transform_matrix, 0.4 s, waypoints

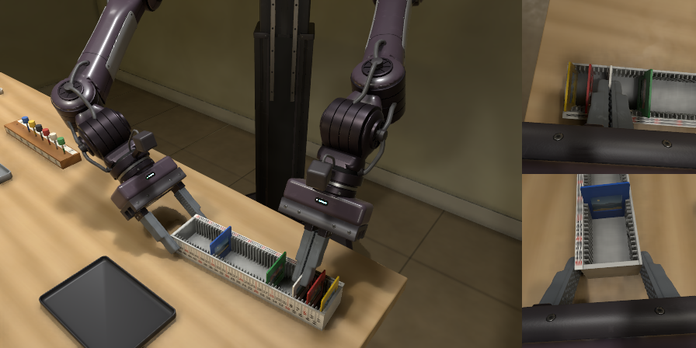R 585 -117 19, 36 67 -65, 88 -47 0, 62. L 685 73 50, 46 -24 -85, -46 -89 0, 1. Camera 1089 56 490, -82 -8 -56, -10 99 0
right matrix: 0.306 0.882 0.358 0.585 0.570 -0.471 0.674 -0.117 0.763 -0.002 -0.647 0.019; gripper: 0.062
left matrix: 0.758 -0.465 0.459 0.685 -0.396 -0.885 -0.242 0.073 0.519 0.002 -0.855 0.050; gripper: 0.001

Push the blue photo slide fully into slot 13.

right matrix: 0.306 0.882 0.358 0.585 0.569 -0.471 0.674 -0.117 0.763 -0.002 -0.646 0.019; gripper: 0.052
left matrix: 0.759 -0.463 0.459 0.684 -0.395 -0.886 -0.241 0.073 0.518 0.002 -0.855 0.049; gripper: 0.013
